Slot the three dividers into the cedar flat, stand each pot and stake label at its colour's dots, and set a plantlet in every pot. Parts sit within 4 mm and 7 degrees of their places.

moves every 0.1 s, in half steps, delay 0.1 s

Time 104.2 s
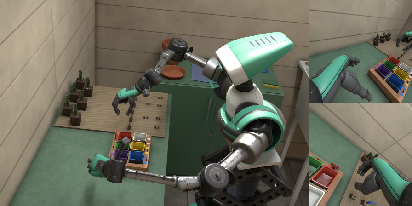C531 R483741627490599500401490509026t515526625i523567625m506567625r490539563l478539558e546698705 L475746533529572563591500459096t515512623i521394624m504394625r487393622l472396602e564727501

R530506610500504500500r500500502e568518585
R527512605500504500500r500501501
R523526583502504501500r500501501
R514536554r500501501
R506524524501502498500
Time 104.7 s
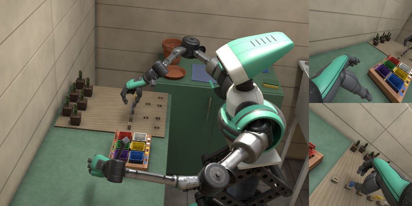C531 R490745650489599501401489512026t515526625i523567625m506567625r490540565l479539560e560703721 L475746533529572563591500459096t515512623i521394624m504394625r487393622l472396602e564727501

hold
R500500500
hold
R502502501t500504500i500498500m500497500
R502510501t500507500i500495500m500495500
R501518498500502500500m500495500
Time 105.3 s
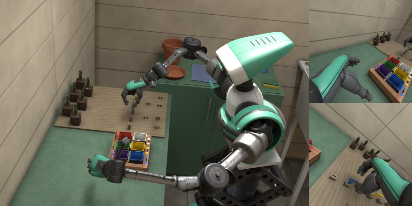C531 R490748652490599501401490512025t515527625i523567625m506567625r490540566l479539560e563704723 L475746533529572563591500459096t515512623i521394624m504394625r487393622l472396602e564727501

R501522498t500506500i500495500m500495500
R501522498t500506500i500495500m500495500
R500518500t500505500i500495500m500495500
R500512500t500506500i500495500m500495500
R500506500t500506500i500495500m500495500
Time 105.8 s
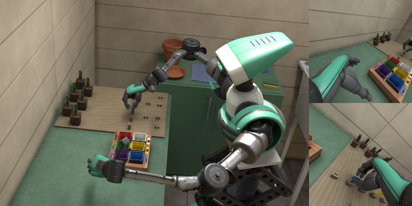C531 R490753651490599501401490513007t515536625i523559625m506559626r490540566l479539560e562706723 L475746533529572563591500459096t515512623i521394624m504394625r487393622l472396602e564727501

Ri500495500m500495500
Rt500500499i500494500m500495500
Rt500506498i500499499m500499499
Rt501511496i499498498m500498497r500500498l500501498
R500496500t502516495i499498498m500497497r500500497l501500497
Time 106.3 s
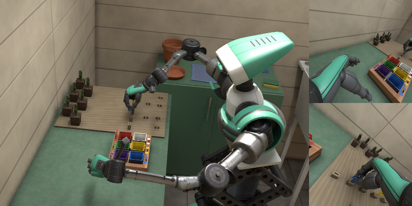C531 R490754651490599501401490513000t515538625i524552626m506553626r490540566l479539560e562706723 L475746533529572563591500459096t515512623i521394624m504394625r487393622l472396602e564727501

R500474500t502514495l501500497
R499452498i499496499m500495498r500500497l501500497
R502444484t501511496i499495498r500500497
R510448463m499494497l500500498e477468477
R516456434r500500497l500500498
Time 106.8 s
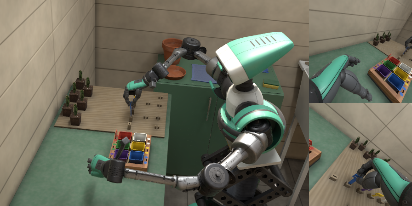C531 R490746650490599501401490513000t515542624i524554625m507555625r490540561l479539555e561704722 L475746533529572563591500459096t515512623i521394624m504394625r487393622l472396602e564727501

R520466410
R522474398r500501497l500501498
R522480396
R524482397e445470412
R527484395r499501499l500501499e456466409
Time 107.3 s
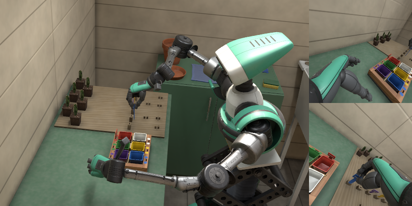C531 R495737627490599501401490513000t515542624i524554625m506554625r491541558l479540553e547696706 L475746533529572563591500459096t515512623i521394624m504394625r487393622l472396602e564727501

R525486395
R524490397
R522490396r500501499l500501499
R525492395e483482396
R525494395499498502500
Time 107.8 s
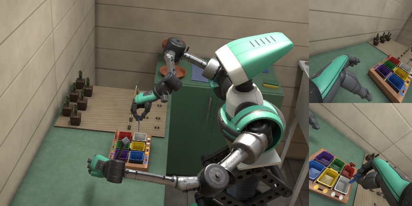C531 R501734599490600501401490513000t515542624i524554625m506554625r490542557l478541552e537690680 L475746533529572563591500459096t515512623i521394624m504394625r487393622l472396602e564727501

R524496397
R524504397
R523512401
R518526428e509506428
R509534459e505512458
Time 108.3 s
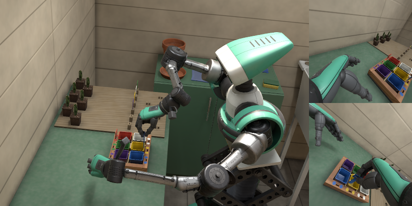C531 R507735570490600501401490513000t515542624i524554625m506554625r490542556l478542551e536689652 L475746533529572563591500459096t515512623i521394624m504394625r487393622l472396602e564727501

R502524484e500510484
hold
hold
hold
R508504500
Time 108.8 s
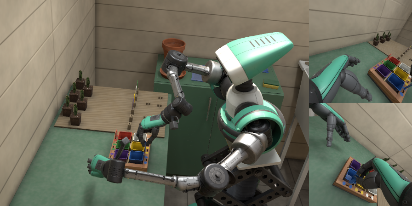C531 R508740565490599501401490512000t515542624i524554625m506554625r490542556l478542551e536691647 L475746533529572563591500459096t515512623i521394624m504394625r487393622l472396602e564727501

R513508499
R510508501
R504506501
R500506500
R500506500
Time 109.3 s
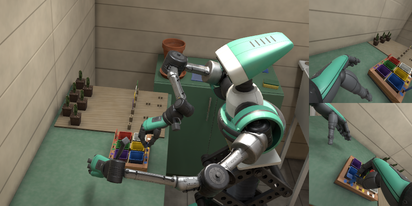C531 R510742565490599501401490512000t515542624i524554625m506554625r490542556l478542551e536692647 L475746533529572563591500459096t515512623i521394624m504394625r487393622l472396602e564727501

R500506500
R500508500
hold
hold
hold
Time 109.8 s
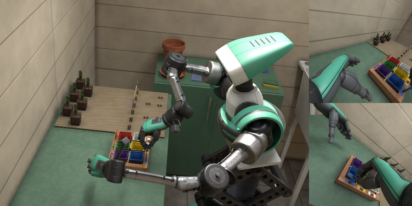C531 R510743565490599501401490512000t515542624i524554625m506554625r490542556l478542551e536692647 L475746533529572563591500459096t515512623i521394624m504394625r487393622l472396602e564727501

R501518502500498500500
R503536503499494502500
R503542503498492501500
R501536502498494501500
R501524502
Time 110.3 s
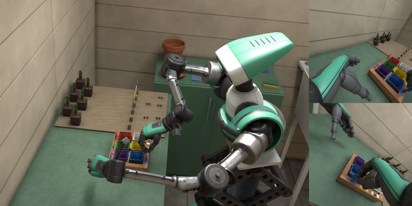C531 R510749565489599500401489509000t515542624i524554625m506554625r490542556l478542551e535695648 L475746533529572563591500459096t515512623i521394624m504394625r487393622l472396602e564727501

hold
hold
hold
R500498500t500505499i499497499m500497499
R500496500t501500500i500499500m500499500
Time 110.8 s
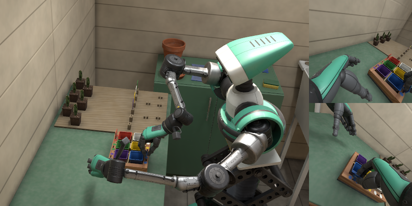C531 R511753565489599499401489508000t515541624i524554625m506554625r490542556l478542551e534697648 L475746533529572563591500459096t515512623i521394624m504394625r487393622l472396602e564727501

Rt500499500i500501500m500501500
Rt500499500i500502500m500502500
Rt500499500i500503500m500503500
R499496502t500498500i500503500m500503500
R500476508t500491500i500508500m500508500r500500503l501498502e501486511
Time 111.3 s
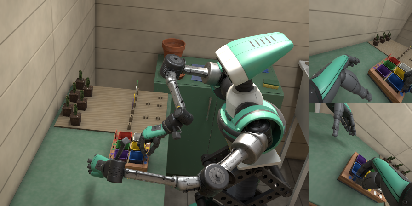C531 R510752565489599499401489508003t515539625i524557625m506557625r490542556l478542551e534697648 L475746533529572563591500459096t515512623i521394624m504394625r487393622l472396602e564727501

R496458522t500488499i500510500m500511500r500499504l500499503e501476527
R489460557m500508500r500497505l501498506e497478557
R483472591t500494500r500499506l500500504e496480590
R481480609l500499502
R480486613501502498500r500501503l500500502
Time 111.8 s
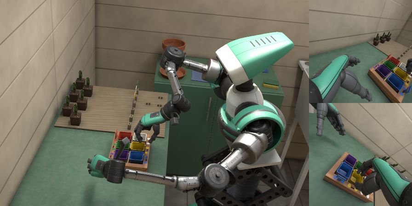C531 R508744579488599499401488508025t515527624i524567625m506567625r490540563l479540557e534692660 L475746533529572563591500459096t515512623i521394624m504394625r487393622l472396602e564727501

R478490610r500500502
R478494610502502499500e522502608
R478494610r500500501l500500501e531502606
R478496612502502499500e540510604
R478496612e547514600
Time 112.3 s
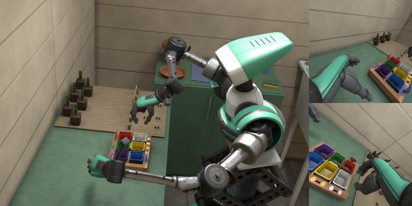C531 R502742609489599500401489509026t515526625i524567625m506567625r490540566l478540558e539692690 L475746533529572563591500459096t515512623i521394624m504394625r487393622l472396602e564727501

R480498611l501499501e555520596
R480498611501502498500e562524592
R478502610e567526582
R478502610e571526575
R478504610502502501500e571528565
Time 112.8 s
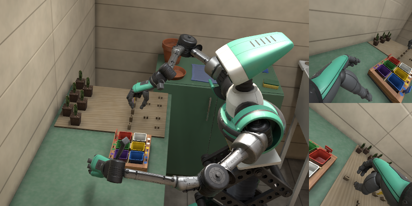C531 R497742640489599500401490510026t515526625i524567625m506567625r490540566l479539559e555698715 L475746533529572563591500459096t515512623i521394624m504394625r487393622l472396602e564727501

R478508610e573532557
R479514606500502500500e572532549
R483522585500502500500
R489528557
R495520528
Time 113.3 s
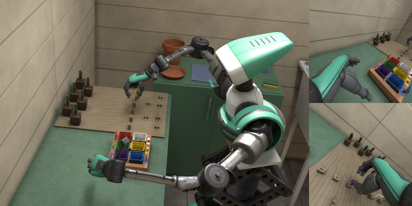C531 R492746666489599501401489512026t515526625i524567625m506567625r490540566l479539559e574706730 L475746533529572563591500459096t515512623i521394624m504394625r487393622l472396602e564727501

hold
hold
hold
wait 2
R502508501500502500500t500506500i500496500m500496500
R502518499
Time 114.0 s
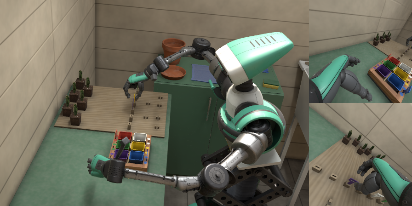C531 R491747668489599501401489512026t515526625i524567625m506567625r490540566l479539559e576707731 L475746533529572563591500459096t515512623i521394624m504394625r487393622l472396602e564727501

R502524499500502500500t500506500i500495500m500495500
R500524500t500505500i500495500m500495500
R500518500t500505500i500495500m500495500
R500510500t500505500i500495500m500495500
Rt500505500i500495500m500495500
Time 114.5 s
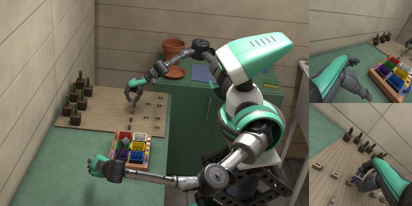C531 R492753668489599501401489513010t515535625i524560625m506560625r490540566l479539559e576709731 L475746533529572563591500459096t515512623i521394624m504394625r487393622l472396602e564727501

R502502501t500505500i500495500m500495500
Rt500506500i500495500m500495500
R500500500t500500499i500495500m500495500
Rt500506498i499499499m500499499
R500496500t501510496i499498498m500497497r500500498l500501498
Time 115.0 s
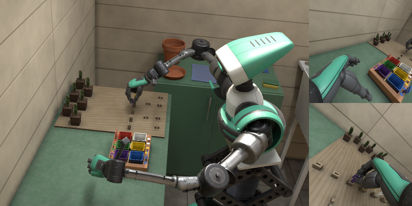C531 R492754668489599501402489513000t515539625i524553626m506554626r490540566l479539559e576709731 L475746533529572563591500459096t515512623i521394624m504394625r487393622l472396602e564727501

R500476500t501515495i499497498m500497497r500500497l501500497
R499452498t501513495
R496442482t501511496i499495498m499495497r500500497l501500498
R494444461r500500497l500500498
R487452432l500500498e439464465
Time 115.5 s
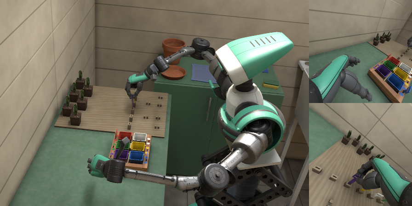C531 R491746667489599501401489513000t515542624i524554625m507554625r490540563l479539556e574707730 L475746533529572563591500459096t515512623i521394624m504394625r487393622l472396602e564727501

R484462408m500495498r500500497l500500498e426456445
R481472395e419456432
R482476391r500501497l500501498
R482478391
R481480393
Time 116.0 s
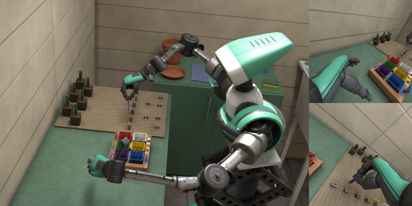C531 R487736643490599501401490513000t515541624i524554625m507554625r491540559l479540553e555697715 L475746533529572563591500459096t515512623i521394624m504394625r487393622l472396602e564727501

R481484393r499501498l500501499e443476412
R482486391e451474406
R482488391e458478402
R481490393r500502499l500501499e465484399
R481492393500498500500
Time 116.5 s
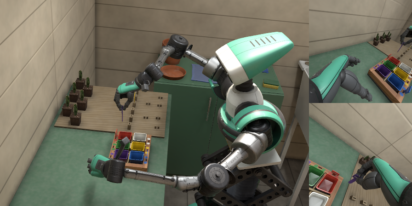C531 R481732614490600501401490513000t515541624i524554625m507554625r490542556l478541552e540690691 L475746533529572563591500459096t515512623i521394624m504394625r487393622l472396602e564727501

R482492391
R482500391
R480504391
R479512393e503508389
R482520400e508524394
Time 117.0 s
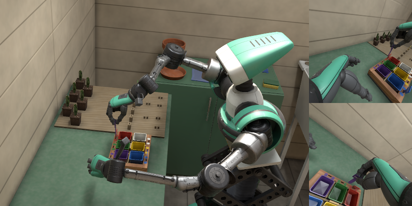C531 R476732581492600501401491513000t515541624i524554625m507554625r490543556l478542551e535691655 L475746533529572563591500459096t515512623i521394624m504394625r487393622l472396602e564727501

R488534430e504538426
R494546463e499538465
R495534488
hold
hold
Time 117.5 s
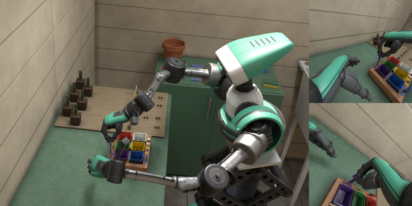C531 R473740568491600501401491513000t515541624i524554625m507554625r490543556l478542551e535698644 L475746533529572563591500459096t515512623i521394624m504394625r487393622l472396602e564727501

R501498502499500502500
hold
hold
R502506499
R505510497
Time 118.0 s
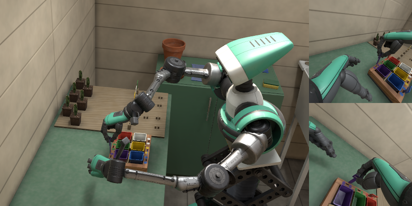C531 R473740568490600501401490513000t515541624i524554625m507554625r490543556l478542551e535698644 L475746533529572563591500459096t515512623i521394624m504394625r487393622l472396602e564727501

R504510499
R502506501
R502504501
R502506501
R500508500
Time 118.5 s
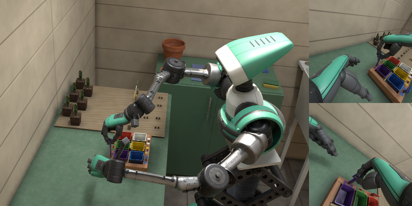C531 R474742568490600501401490513000t515541624i524554625m507554625r490543556l478542551e535699644 L475746533529572563591500459096t515512623i521394624m504394625r487393622l472396602e564727501

R500508500e498510499
Re498510499
Rt502510497m499494497
hold
hold
